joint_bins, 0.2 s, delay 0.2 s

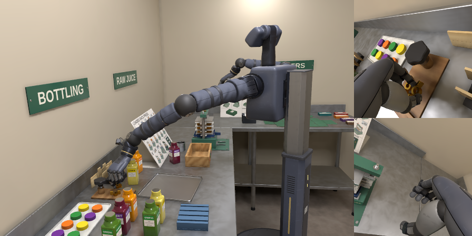R joints 124 76 -109 116 87 -65 27, 501 -319 1167, 0 0 -100, 97 26 0, 52, tips 15 13 124, 21 80 125, 4 80 125, -13 81 122, -27 83 109. L joints 71 72 -107 61 58 -55 99, 448 723 861, 0 0 -100, -3 -100 0, 6, tips 15 -32 124, 16 -61 126, 7 -45 63, -10 -43 56, -22 -42 51. Torso joints 764. Base. Camera -547 1422 1414, 64 -74 -21, -76 -65 -5

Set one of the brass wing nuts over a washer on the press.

128 128 128 128 128 128 128 139 128 128 128 128 128 128 128 128 128 128 128 128 128 128 128 144 138 140 146 123 102 119 0 128 128 128 128 128 128 128 128 128 128 128 128 128 128 128 128 128 128 128
